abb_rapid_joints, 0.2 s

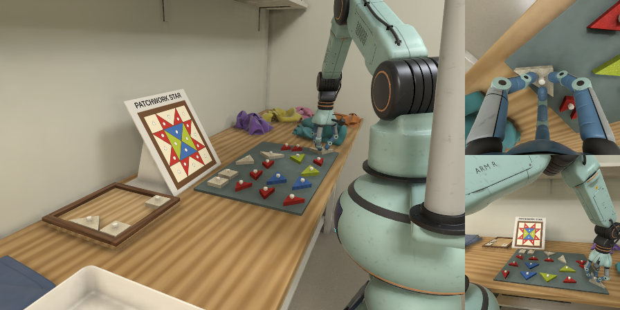R joints 64 52 85 7 42 -93, 241 -520 37, -1 1 -100, 91 41 0, 22, tips 0 -19 147, 16 10 147, -16 10 146. Torso joints 308. Base. Camera 16 740 419, 42 -85 -33, -90 -44 1
MoveAbsJ [63.6,52.0,84.7,7.1,41.8,-93.3], vmax, fine, tool0;
g_MoveTo 22.3;
Set_thumb [0.0,-19.3,146.6];
Set_index [16.5,9.6,146.8];
Set_middle [-16.4,9.5,146.2];
Set_torso [308.0];
Set_base [0.0,0.0,0.0];

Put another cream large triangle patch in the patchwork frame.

g_MoveTo 13.1;
Set_thumb [0.0,-14.3,146.6];
Set_index [11.5,6.6,146.8];
Set_middle [-12.4,7.5,146.2];
